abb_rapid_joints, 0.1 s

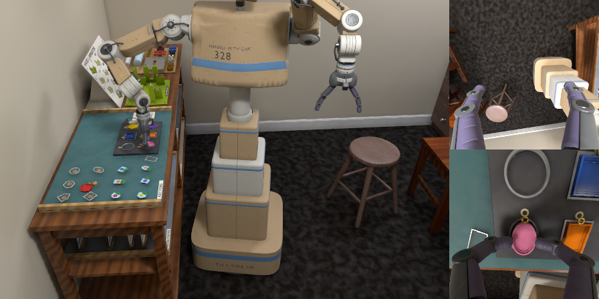R joints 32 70 -66 117 -68 -29 -64, 216 -400 32, 0 0 -100, -98 -19 0, 32, tips 0 -25 130, 0 24 131. L joints 141 -14 131 110 49 38 -93, 359 387 345, 0 0 -100, 0 -100 0, 126, tips 0 75 146, 0 -74 147. Torso joints 595. Base. Camera 1671 144 1070, -81 -11 -58, -12 99 -1
T_ROB_R: MoveAbsJ [31.6,70.2,-65.6,116.7,-67.7,-29.4,-64.3], vmax, fine, tool0;
T_ROB_R: g_MoveTo 32.3;
T_ROB_R: Set_thumb [0.0,-25.1,130.1];
T_ROB_R: Set_index [0.0,23.9,130.6];
T_ROB_L: MoveAbsJ [141.4,-13.8,130.5,110.4,49.3,37.9,-92.5], vmax, fine, tool0;
T_ROB_L: g_MoveTo 126.1;
T_ROB_L: Set_thumb [0.0,74.5,146.0];
T_ROB_L: Set_index [0.0,-74.1,146.5];
Set_torso [595.2];
Set_base [0.0,0.0,0.0];

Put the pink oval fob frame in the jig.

T_ROB_R: MoveAbsJ [30.9,69.9,-65.8,115.5,-66.2,-29.6,-66.3], vmax, fine, tool0;
T_ROB_R: g_MoveTo 17.7;
T_ROB_R: Set_thumb [0.0,-21.5,128.7];
T_ROB_R: Set_index [0.0,18.2,128.3];
Set_base [-0.1,-0.1,0.0];
